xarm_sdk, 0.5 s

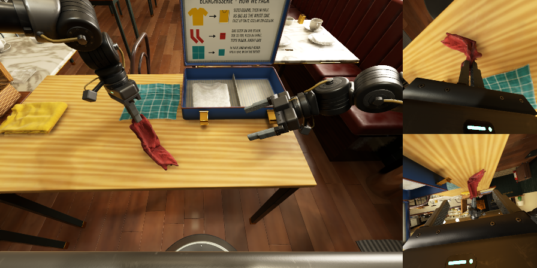R 476 -149 167, 6 85 -53, -100 7 0, 100. L 513 213 147, -16 -19 -97, 64 73 -25, 5. Base. Head 0 52. Camera 125 0 558, 61 0 -79, 0 -100 0
right.set_servo_cartesian([475.5, -148.9, 166.9, -179.6, 58.1, -93.7])
right.set_gripper_position(774)
left.set_servo_cartesian([513.1, 212.8, 147.1, -165.5, 0.1, 139.0])
left.set_gripper_position(42)
base.move(0.0, 0.0, 0.0)
head.move(0.1, 52.1)

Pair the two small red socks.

right.set_servo_cartesian([475.3, -148.8, 166.8, -179.6, 58.1, -93.7])
left.set_servo_cartesian([518.4, 241.9, 126.2, -163.7, 0.2, 153.6])
left.set_gripper_position(33)
